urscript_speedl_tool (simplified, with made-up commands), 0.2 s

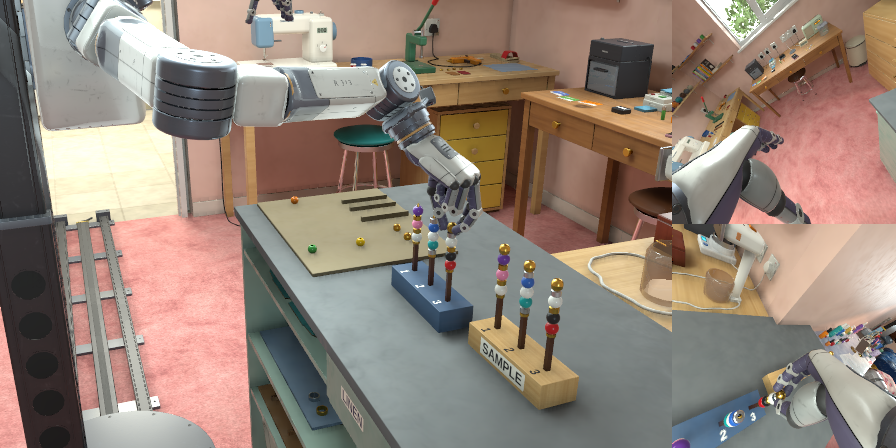R 177 418 1052, 1 100 0, 86 0 -51, 6, tips 13 36 124, 24 56 125, 6 59 125, -10 43 56, -22 42 51. L -164 206 1893, 0 100 0, -79 0 -61, 96, tips 15 12 123, 21 -106 124, 4 -106 125, -13 -107 122, -28 -104 102. Base. Camera 591, 0 37 93, 100 0 0

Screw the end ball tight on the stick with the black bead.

right: speedl(in_tool([0.003, 0.002, -0.002, 0.01, 0.01, 1.29]), a=5)
right: rq_move(255)
right: set_thumb([0.000, 0.000, 0.000])
right: set_index([0.000, 0.000, 0.000])
right: set_middle([0.000, 0.000, 0.000])
right: set_ring([0.000, 0.000, 0.000])
right: set_little([0.000, 0.000, 0.000])
left: speedl(in_tool([0.000, 0.000, 0.000, 0.00, 0.00, 0.00]), a=5)
left: rq_move(0)
left: set_thumb([0.000, 0.000, 0.000])
left: set_index([0.000, 0.000, 0.000])
left: set_middle([0.000, 0.000, 0.000])
left: set_ring([0.000, 0.000, 0.000])
left: set_little([0.000, 0.000, 0.000])
set_base([0.000, 0.000, 0.00])
